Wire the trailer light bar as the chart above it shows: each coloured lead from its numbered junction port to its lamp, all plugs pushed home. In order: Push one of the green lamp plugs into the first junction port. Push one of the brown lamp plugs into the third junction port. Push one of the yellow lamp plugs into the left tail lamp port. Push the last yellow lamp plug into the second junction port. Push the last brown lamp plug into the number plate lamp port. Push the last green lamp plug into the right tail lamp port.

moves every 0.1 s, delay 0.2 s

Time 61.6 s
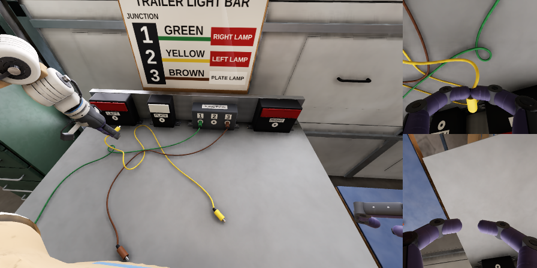C546 R576575266506599516406500535020t500482630i500518630e621501234 L418604347512595527406502534000t500509629i500493630e375537289 E521545

L490514526500488501500e512496516
L499513523501494501500
L503508516501497501500
L503503509
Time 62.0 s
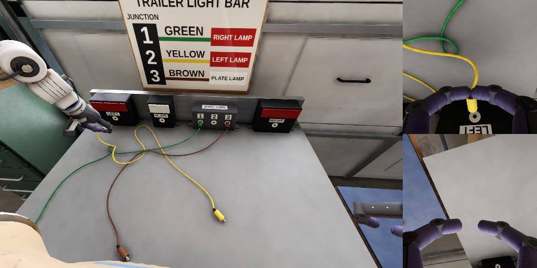C546 R576576266506599516406500535020t500482630i500518630e621501234 L409610358504596528401501511000t500509629i500493630e378537294 E521545

L501499503t500486490i500523483
Lt500489493i500518488
Lt500493496i500513493
Li500512493
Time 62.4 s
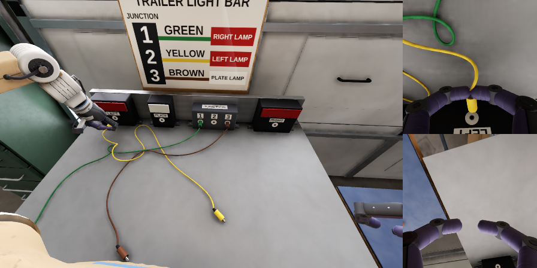C546 R576575266506599516406500535020t500482630i500518630e621501234 L409612361503596529400500509000t500509629i500493630e380536296 E521545

hold
L501498499
L502498499
L502497499
